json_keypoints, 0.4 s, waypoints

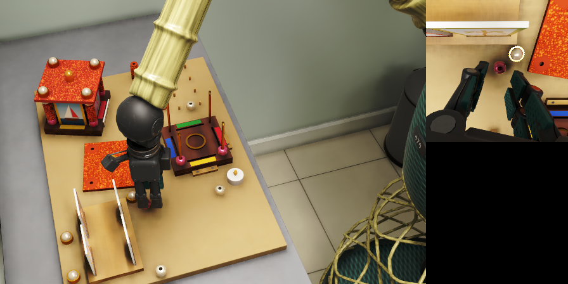R 744 -31 73, 0 0 -100, -10 -99 0, 38. Camera 691 693 1077, -7 -64 -76, -99 11 0
{"arm": {"points": [744.0, -31.6, 193.1, 746.7, -2.6, 73.2, 740.7, -60.1, 73.1]}}

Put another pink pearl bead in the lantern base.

{"arm": {"points": [743.4, -31.6, 191.1, 746.6, -2.4, 71.2, 740.5, -59.9, 71.0]}}
